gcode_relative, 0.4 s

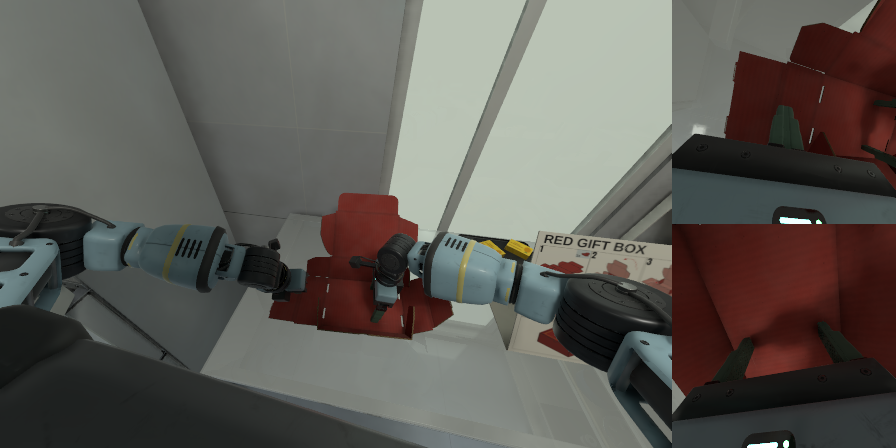R 474 -3 16, -2 13 -99, 99 14 0, 90. L 438 211 52, 41 -11 -91, 14 -97 18, 0. Base. Head 14 40. Camera 116 20 594, 74 19 -65, 24 -97 0

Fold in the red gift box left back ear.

T2 G91 G1 X82.9 Y28.2 Z-19.6 A4.4 B-1.1 C0.0 S0.0
